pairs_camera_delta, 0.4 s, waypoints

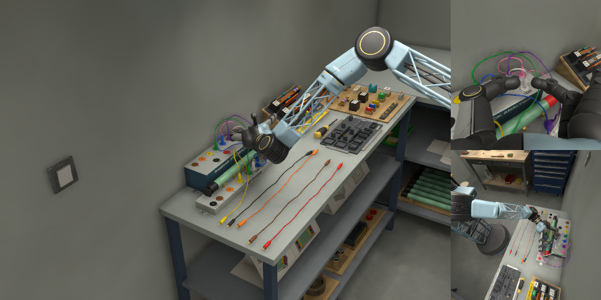R 78 -81 1911, -31 -28 91, 94 -24 24, 19, tips 0 -23 158, 30 124 157, 0 20 160, -30 125 157. Base. Camera 1099, -7 -85 -52

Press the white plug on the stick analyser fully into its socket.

position x=-2 y=+7 z=+14 rotation rx=+0.1 ry=-0.2 rz=+0.0 grip=-1 thumb thumb_x=+0 thumb_y=+0 thumb_z=+0 index index_x=+0 index_y=+0 index_z=+0 middle middle_x=+0 middle_y=+0 middle_z=+0 ring ring_x=+0 ring_y=+0 ring_z=+0 | base forward=+0 left=+0 turn_left=+0.0
